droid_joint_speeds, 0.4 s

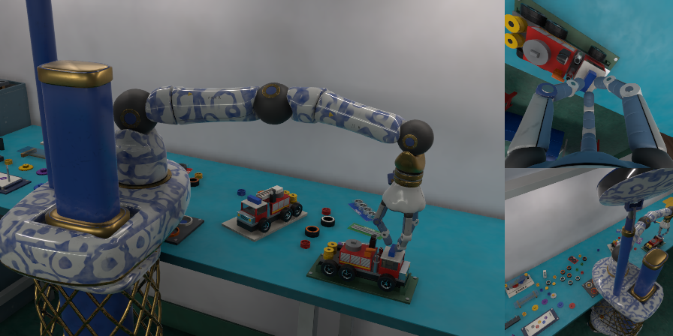R joints 75 79 -57 33 56 84 -7, 72 -644 118, 0 3 -100, -10 -99 -3, 18, tips 0 -16 146, 16 9 147, -14 8 147. Torso joints 586. Base. Camera -1096 -694 757, 87 30 -39, 33 -94 2

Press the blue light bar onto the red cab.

[-0.14, -0.10, 0.00, 0.34, 0.01, -0.17, -0.14, 0.98, 0.000, 0.013, 0.000, -0.015, -0.007, 0.000, 0.014, -0.008, 0.001, 0.000, 0.000, 0.000, 0.000]
